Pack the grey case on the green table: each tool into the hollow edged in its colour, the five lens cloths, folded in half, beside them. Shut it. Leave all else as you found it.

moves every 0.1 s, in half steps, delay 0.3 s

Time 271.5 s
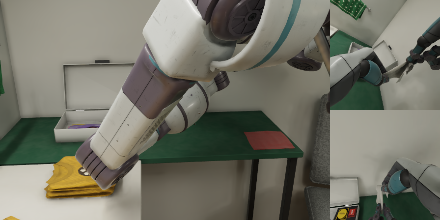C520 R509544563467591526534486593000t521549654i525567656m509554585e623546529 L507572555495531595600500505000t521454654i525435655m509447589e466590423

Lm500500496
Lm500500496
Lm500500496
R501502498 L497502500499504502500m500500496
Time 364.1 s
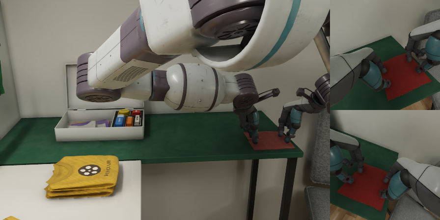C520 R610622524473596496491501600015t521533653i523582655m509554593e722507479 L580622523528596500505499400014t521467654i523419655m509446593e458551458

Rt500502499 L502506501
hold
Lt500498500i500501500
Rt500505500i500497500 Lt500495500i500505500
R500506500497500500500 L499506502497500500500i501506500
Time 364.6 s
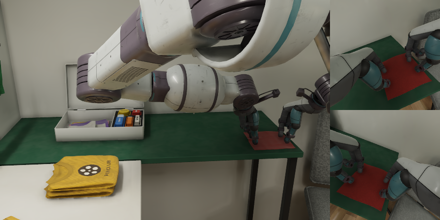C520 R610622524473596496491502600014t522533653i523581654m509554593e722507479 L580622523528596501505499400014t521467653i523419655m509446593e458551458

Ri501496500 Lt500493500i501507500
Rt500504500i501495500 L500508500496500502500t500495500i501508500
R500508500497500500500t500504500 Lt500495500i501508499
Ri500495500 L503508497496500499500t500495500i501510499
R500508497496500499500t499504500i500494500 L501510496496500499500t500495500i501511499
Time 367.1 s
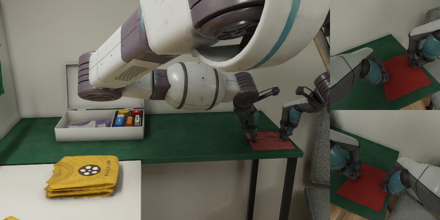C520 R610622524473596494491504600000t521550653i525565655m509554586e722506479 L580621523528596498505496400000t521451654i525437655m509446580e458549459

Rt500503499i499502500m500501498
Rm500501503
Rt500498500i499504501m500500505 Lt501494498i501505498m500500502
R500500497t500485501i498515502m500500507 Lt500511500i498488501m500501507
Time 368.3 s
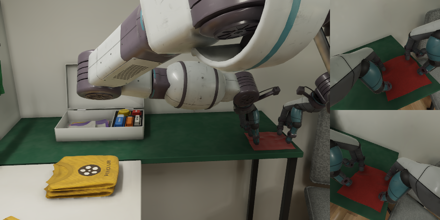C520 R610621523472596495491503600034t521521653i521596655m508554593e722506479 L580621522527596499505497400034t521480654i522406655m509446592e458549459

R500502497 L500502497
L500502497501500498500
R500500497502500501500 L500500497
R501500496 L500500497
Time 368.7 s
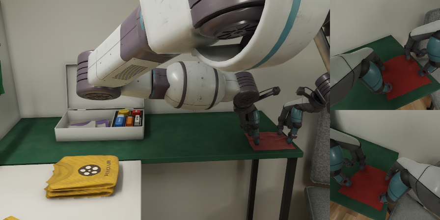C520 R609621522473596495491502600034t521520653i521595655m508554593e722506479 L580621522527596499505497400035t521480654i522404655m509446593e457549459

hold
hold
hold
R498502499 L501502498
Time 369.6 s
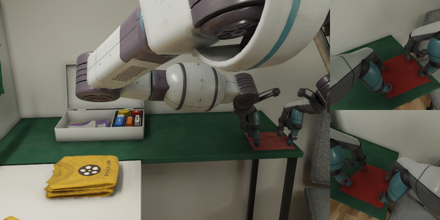C520 R609622521472596496491501600034t521520653i521595654m508554593e722507479 L580622521528596499505498400035t521480654i522404655m509446593e457551458

hold
L500508497499500502500
Li499502499
Li499503499
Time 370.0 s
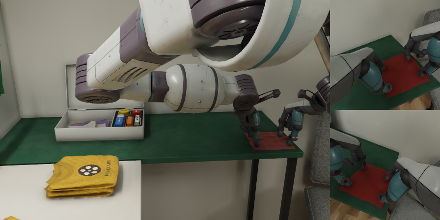C520 R610622521472596497491501600034t521521653i521596654m508554593e722507479 L580622521528596500505499400036t521480654i522403655m509446593e457551458

Rt500501500i500498500 Lt500497500i499503500
Rt500505500i500495500 L500506500t500494499i500506500
Rt500508500i501492500 Lt500491499i501509500
R500506500t500512500i501488500 Lt500489500i501512500
Ri501488500 Li501512500
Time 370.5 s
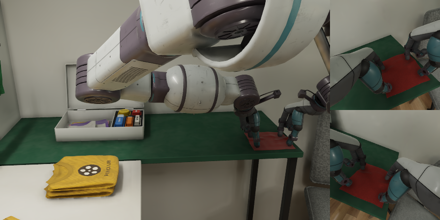C520 R610622521472596497491501600034t521521653i521596655m508554593e722507479 L580622521528596501505499400034t521478654i521403655m509446593e457551458

Rt500501500i500498500 L500506497t500498500i501512500
Rt500504499i501493499m500500498 Lt500498500i501507500
Rt500508498i501490498m500499496 Li501508499
Li500506499
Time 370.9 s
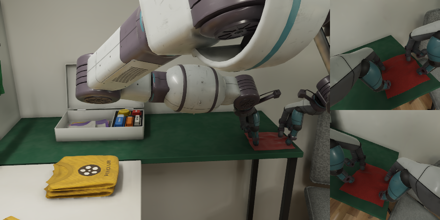C520 R610622521472596497491501600022t522530654i522590655m508554593e722507479 L580622521527596501505499400021t521468653i522409655m509446593e457551458

R500506497m500500496 Lt501495499i501510498m500500498
Rt500505499i500496499m500500496 Lt500493498i501512498m500501496
Ri500497500m500500496
Rm500500496 Lt500496499i501507499m500500496
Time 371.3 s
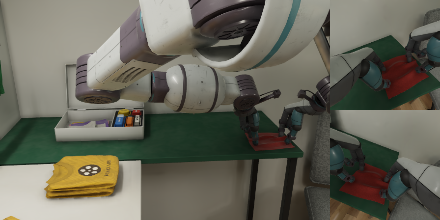C520 R610623520472596496491502600012t522535652i523581653m508553588e722507479 L580622521527596501506499400017t522466653i522412655m509446592e457551458

Rt500504500i500498500m500500496 Li500505499m500500496
Rt500504500i500498500m500500496 Lt500498500m500500496
Rt500504500i500498500m500500497 Lt499506502i499497501m500500503
Rm500501497 Li499495502m500500504
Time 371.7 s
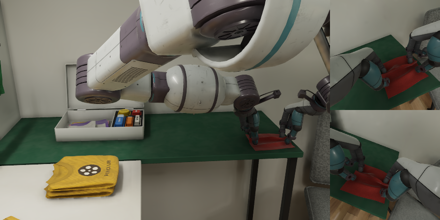C520 R610623520472596496491502600008t522537652i524578653m509554584e722507479 L579622521527596500506499400007t522460652i523420654m509446587e457551458

Rt500502500i500500501m500502499 Lt500506501
Ri500502501m500501501 Lt500505500i499495501m500500503
Rt499500500m500500503 Lt500503500i499494501m500500503
R500502503500500500500t499501500m500499505 L500502503t500501500
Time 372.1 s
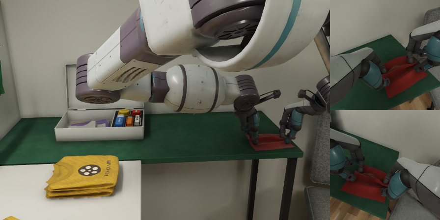C520 R610623520472596496491502600007t522539652i524576654m509555579e722507479 L580622520527596500505498400011t521465653i523420655m509446589e457551458

Rm500500505 Li499494501m500499502
Rm500500504 Li499494501
R500502500 L500502500
Li499495501
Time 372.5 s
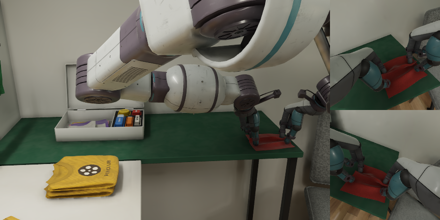C520 R610623520472596496491502600007t522539652i524577654m509554583e722507479 L580622521527596500505498400015t521467653i523418655m509446592e457551458

Rm500500501
Rt500499500m500500502 L499504504
R500504500498500499500i500501500 L499506504497500500500
Ri499502500m500500502
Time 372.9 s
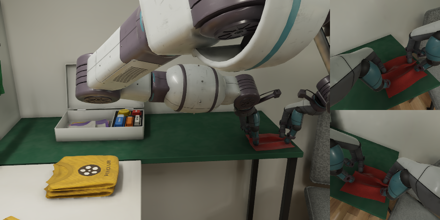C520 R610622520472596496491502600007t522539653i524578654m509554586e722507479 L580622520527596500505498400016t521467653i523416655m509445593e457551458

Rm500500502
Rm500500502 Li499496500
Rm500500502
R502504501t500500501i500500501 Lt500499500i500501500
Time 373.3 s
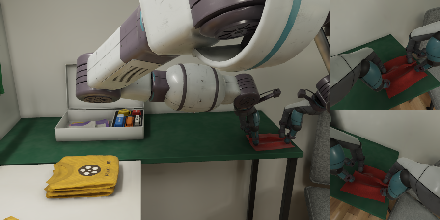C520 R609623520473596495491502600007t522539652i523579654m509554590e722507479 L580622521527596499505497400016t521467653i523417655m509445593e457551458

Rt500504500i500497500m500500499 Lt500495500i500504500
R502506501t501507499i501494499m500500496 L498504499
R500506500t500508498i501493498 L501506496t500496500i501505500
Rm500500496 L500506494t500496500i501506500
R500506500m500500496 L501506493i501507500
Rm500500496 L501506493496500499500t500496500i501508499
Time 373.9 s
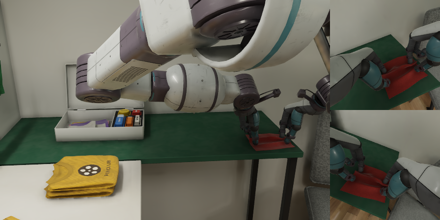C520 R610623520473596495491503600002t522541653i524573653m509554587e722507479 L579622521527596499505498400010t521463653i523418655m509445593e457551458

Rm500500496 L501506493t500496500i501509499
R500504500497500500500m500500496 L501506493i501509499
L501506493t500496500i501507499
Rm500501498 L501506493t500496500i501507499
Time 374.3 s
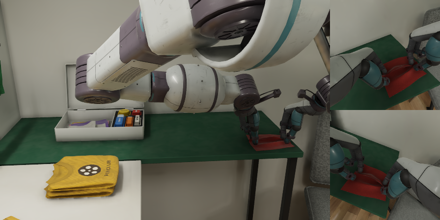C520 R610623520473596495491503600000t522544652i525571652m509554583e722507479 L579622520528596498506497400005t521459653i524423656m509445593e457551457

L501504493t500496500i501506500
R500504500t500503499m500501499 L501504493t500496500i501506500
L501504496497500500500t500496500i501507499
Rt500503500 L500504497t500496500i501508498
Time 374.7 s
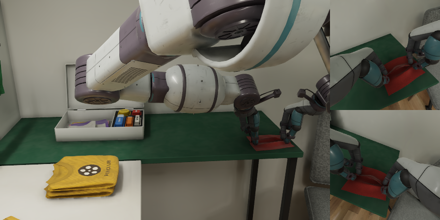C520 R610623520473596493491504599000t522545652i525571652m509555579e722507479 L580622518528596498505496400000t522454653i525430656m509445593e457552457

Lt500495500
Lt500494500
Ri500499500 Lt500496498
Lt500492497i501511497m500500497
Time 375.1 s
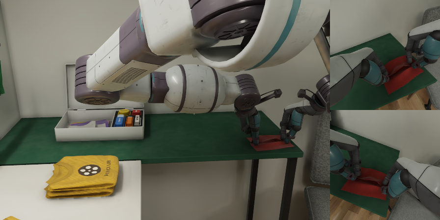C520 R610623519473596493491504599000t522545652i525571652m509556579e722507479 L580622518528596497505496400000t522452654i525432656m509445593e457552457

Rt500503499i500498500 Lt501490496i502514495m500501496
hold
L500504500m500500496
Lt501486496i502511496m500500496
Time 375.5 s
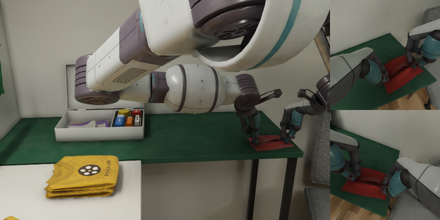C520 R610623519473596493491504599000t522546652i525570653m509556579e722507479 L580622518528596497505495400000t521453654i525434655m509446590e457552457

Lt501487496
R500504503503500500500t499499500i499503501m500500502 L499504502503500500500t501492497i501505498m500501500
R500506506506500500500t499491501i498510502m500500506 L500504503506500500500t500503499i498493500m500500505
R499506507t499487501i498514502m500497510 L499506504t500510499i497484500m500499507
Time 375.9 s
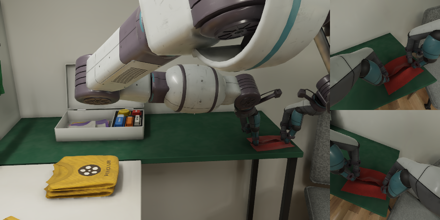C520 R610623519473596493491504599000t522546652i525569653m509556579e722507479 L580622518528596497505495400000t521453654i525435655m509446586e457552457

R499506507t499486501i498514501m500499511 L499506507t500512500i497482501
R501506508t499486502i498514502 L499504510t500512500i498485500e502494507
R501506508t499489502i498512502 L499504510t500509500i499488500
R501506508t499490502i498511502m500500502 L498504512i499490500
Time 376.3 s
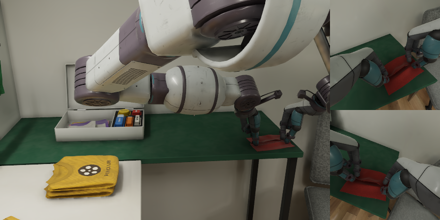C520 R609623520473596496491502600007t522538652i524577653m509553589e722507479 L580622518528596499505498400004t522460653i524426654m509446592e457552456

R501508508i499511501 L499504510i499491500
R501508508i499510501 L499504510t500499500
R499508507 L498504509t500493499i500501500m500501499
R499510507t498496500i499506501 L498504509t501488499i501507500m500501496
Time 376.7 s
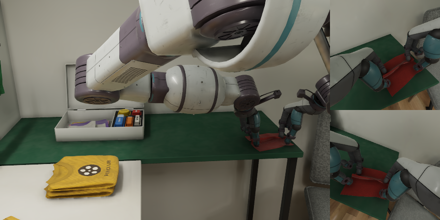C520 R609622522473596496491502600016t522531653i523583654m509554592e722507479 L580622519528596499505498400016t522468653i523419654m509445593e457551457

Rt499504499i499501500 L499504507t500489498
Rt500510498i500495499m500500497 Lm500500496
Rt500514498i501493499m500499496 Lt500497499i500505499m500500496
Lt500498500m500500496
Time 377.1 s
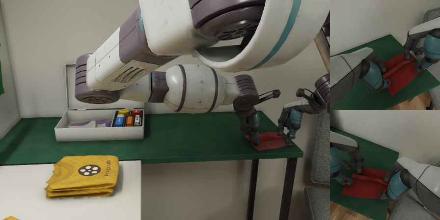C520 R609622523473596496491502600022t522527654i523586654m509554593e722507479 L579622521528596499505498400008t522461652i524419654m509446590e457551458

Rm500500496 Lm500500496
R500508497m500500496 Lt499508502i499496502m499500507
Rm500500496 Li499495502
R500506497t500499500i500498500m500500496 L500502500i499494502
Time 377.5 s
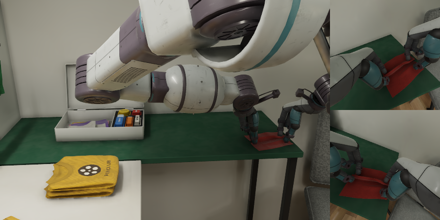C520 R609623524473596496491501600009t522539652i523583654m509553589e722508480 L579622521528596500505498400002t522457651i524423653m509446585e457551458

R500500497t500498501i500499500 L502498501
R500496497t500497501i500499500m500501499 L500492503i499494501
R500490497m500501502 L500488503
R500486500i500501500m500501504 L500486500i500500499
